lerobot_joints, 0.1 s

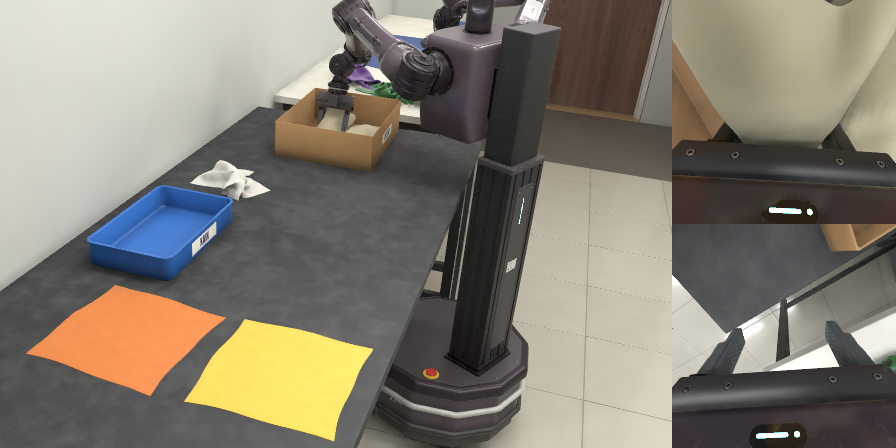R joints 150 61 -126 138 -83 30 69, 330 -241 172, 0 0 -100, 100 2 0, 90. L joints 112 -8 -136 73 -71 39 98, 501 70 28, -15 31 -94, -89 -46 0, 67. Torso joints 635. Base. Camera -1063 1704 845, 61 -65 -45, -71 -70 6
{"right_j1.pos": 149.8, "right_j2.pos": 61.2, "right_j3.pos": -126.5, "right_j4.pos": 138.2, "right_j5.pos": -83.0, "right_j6.pos": 30.4, "right_j7.pos": 69.0, "right_grip.pos": 82, "left_j1.pos": 112.2, "left_j2.pos": -7.8, "left_j3.pos": -136.5, "left_j4.pos": 73.0, "left_j5.pos": -70.7, "left_j6.pos": 39.2, "left_j7.pos": 97.8, "left_grip.pos": 61, "t1.pos": 634.8, "forward.pos": 0.0, "left.pos": 0.0, "turn_left.pos": 0.0}

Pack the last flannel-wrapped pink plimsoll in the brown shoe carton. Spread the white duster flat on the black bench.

{"right_j1.pos": 149.8, "right_j2.pos": 61.1, "right_j3.pos": -126.5, "right_j4.pos": 138.2, "right_j5.pos": -83.0, "right_j6.pos": 30.4, "right_j7.pos": 69.0, "right_grip.pos": 82, "left_j1.pos": 111.9, "left_j2.pos": -8.0, "left_j3.pos": -136.6, "left_j4.pos": 72.8, "left_j5.pos": -70.6, "left_j6.pos": 39.1, "left_j7.pos": 97.9, "left_grip.pos": 52, "t1.pos": 634.8, "forward.pos": 0.0, "left.pos": 0.0, "turn_left.pos": 0.0}
